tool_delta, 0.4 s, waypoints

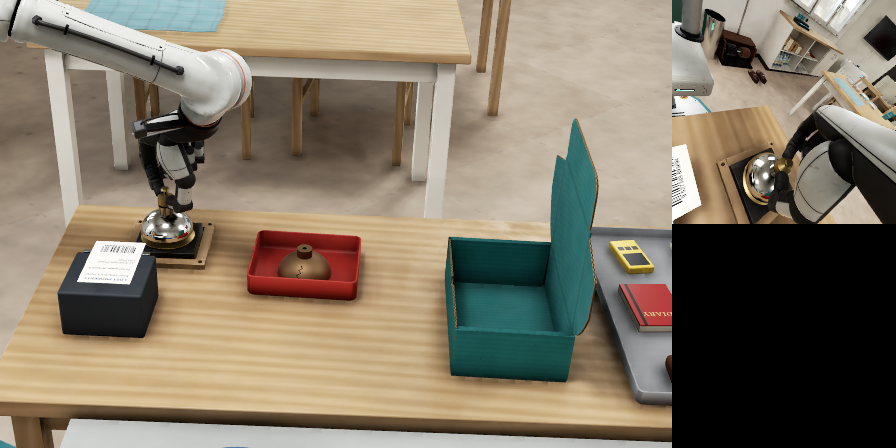R -248 806 1427, -1 100 0, -55 -1 84, 9, tips 25 45 154, 25 86 156, 9 64 88, -14 60 80, -31 59 73. Base. Camera 887, 1 51 86, 100 -3 0

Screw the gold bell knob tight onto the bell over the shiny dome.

R501500500500500512491t501508497i501492496m500499500r500500500l501500500 B500500500
